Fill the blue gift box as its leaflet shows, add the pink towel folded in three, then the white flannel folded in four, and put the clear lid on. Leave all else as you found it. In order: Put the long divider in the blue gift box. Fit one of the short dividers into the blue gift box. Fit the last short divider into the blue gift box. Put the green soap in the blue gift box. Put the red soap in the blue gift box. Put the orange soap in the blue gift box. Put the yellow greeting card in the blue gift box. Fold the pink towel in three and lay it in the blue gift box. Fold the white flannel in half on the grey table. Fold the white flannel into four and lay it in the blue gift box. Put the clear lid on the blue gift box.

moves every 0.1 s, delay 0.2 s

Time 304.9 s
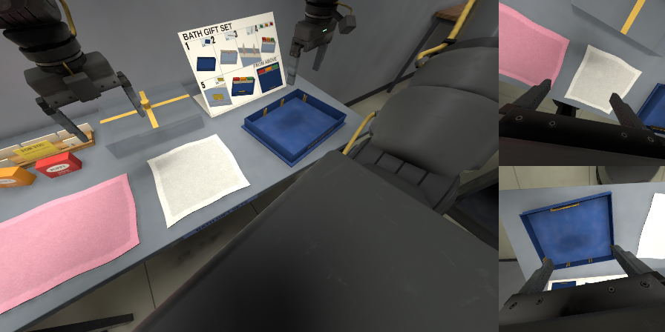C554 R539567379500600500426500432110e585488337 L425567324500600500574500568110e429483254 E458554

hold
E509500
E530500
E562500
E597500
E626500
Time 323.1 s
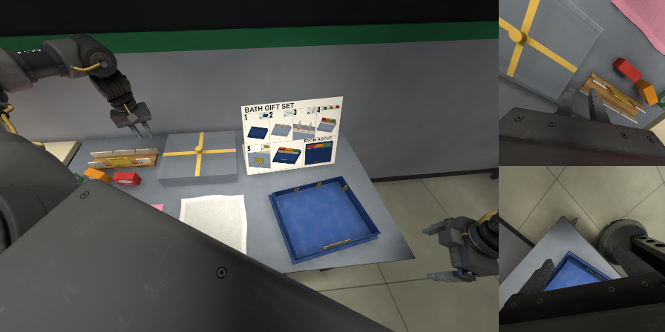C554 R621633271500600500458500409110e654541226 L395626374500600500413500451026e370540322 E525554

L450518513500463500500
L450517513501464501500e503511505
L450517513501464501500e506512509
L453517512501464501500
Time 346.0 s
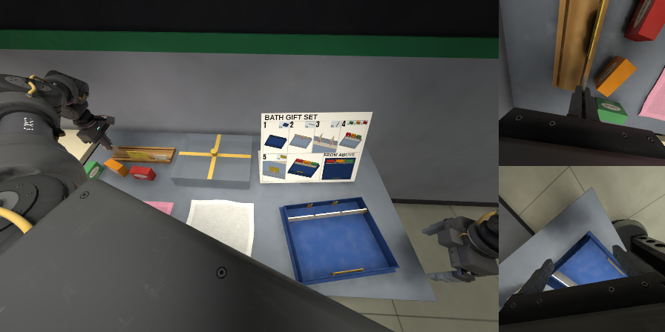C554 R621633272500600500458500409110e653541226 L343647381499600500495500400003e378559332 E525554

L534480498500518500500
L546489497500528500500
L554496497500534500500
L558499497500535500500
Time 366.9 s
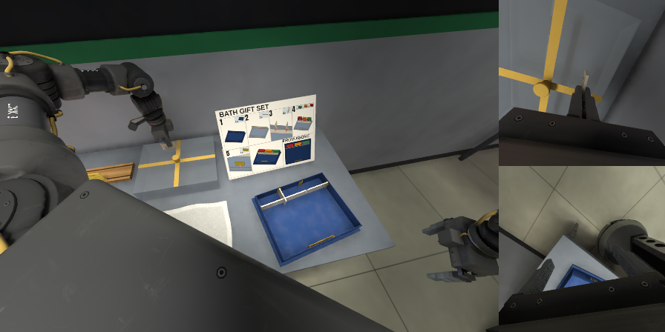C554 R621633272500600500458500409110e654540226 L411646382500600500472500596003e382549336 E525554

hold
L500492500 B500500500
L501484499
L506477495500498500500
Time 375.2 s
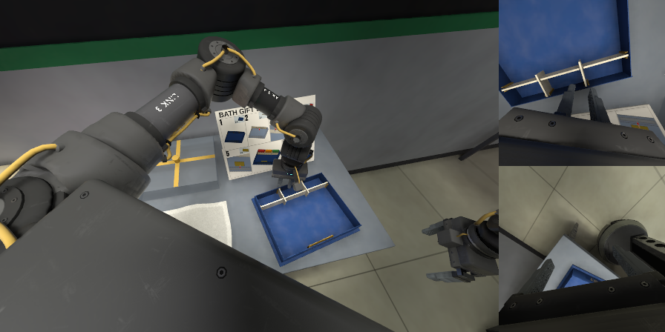C554 R621633272500600500458500409110e653541226 L532649333500600500401500514026e482549349 E525554

B500500516
B500500534
R499500502 L498500501 B500500551
R497499503 L497501502500500500500 B500500563
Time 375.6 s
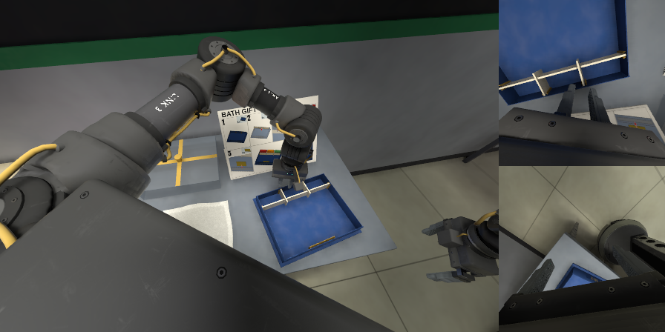C554 R621633272500600500458500409110e653541224 L532649333500600500401500513026e483549350 E525554

B500500569
L499500500 B500500570
B500500563
B500500553
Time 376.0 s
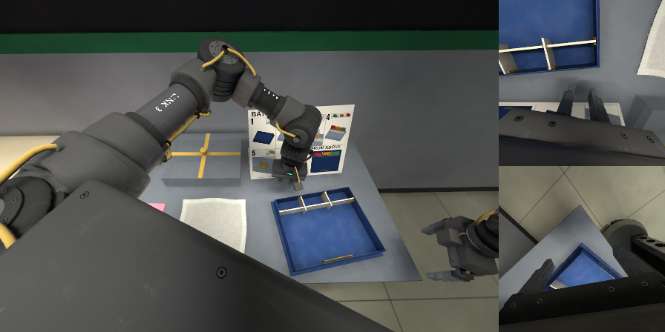C554 R621633272500600500458500409110e654541222 L532649333500600500401500513026e485549349 E525554

B500500539
B500500521
R501500499
R502500498 L502499499
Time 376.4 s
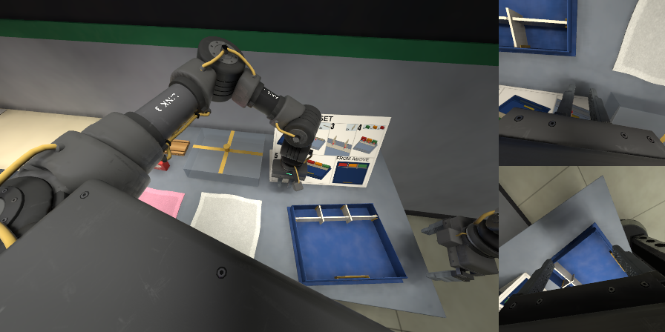C554 R621633272500600500458500409110e654541225 L532649333500600500401500513026e483549349 E525554

hold
R500500499
hold
hold
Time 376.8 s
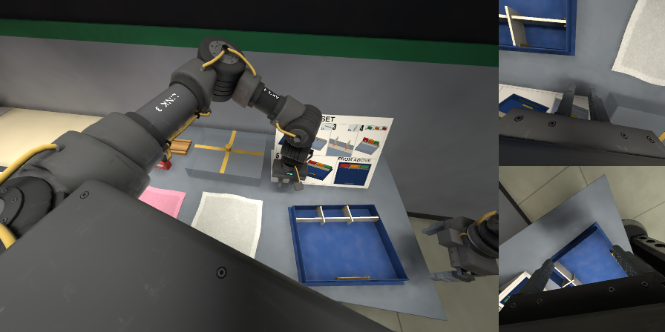C554 R621633272500600500458500409110e653541226 L532649333500600500401500513026e481549349 E525554

hold
hold
L492500502500500500524
L481500506
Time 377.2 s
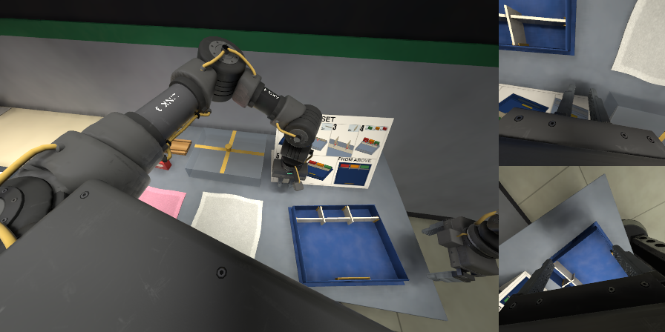C554 R621633271500600500458500409110e653541226 L533649333500600500401500513026e482549349 E525554

L464500511
L452500514
L444500517500501500500
L442500517e444494513
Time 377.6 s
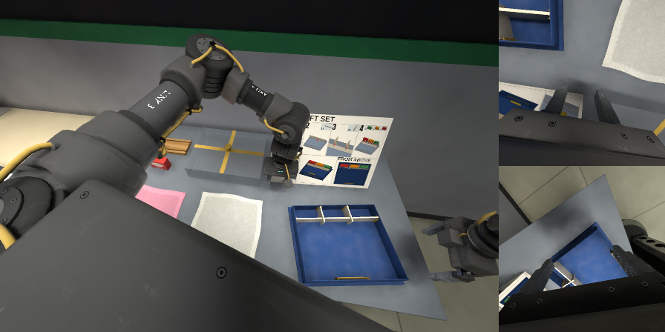C554 R621633271500600500458500409110e653541226 L523649336500600500401500513050e475549352 E525554

L442500517e444495509
L442500517e442494506
L441500518
L442500518500501500500
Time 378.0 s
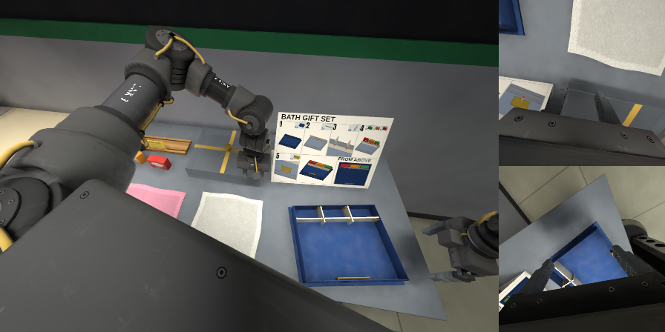C554 R621633271500600500458500409110e653540226 L500649343500600500401500514050e453547357 E525554

L442502517
L442500517
L442500517e440504486
L442500518500501501500e439507482
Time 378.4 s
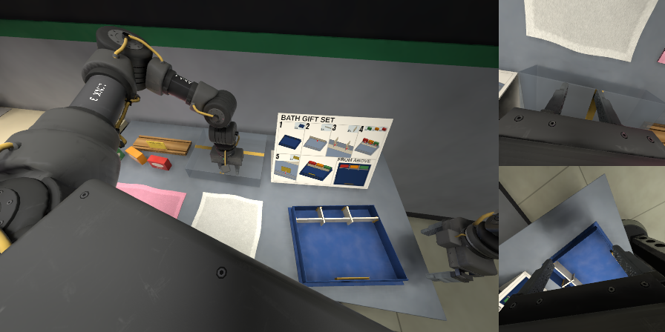C554 R621634271500600500458500409110e653541226 L476650350501600500401501515050e429547356 E525554

L441501518e442505479
L442500518e447502477
L443499517e451504475
L442501517
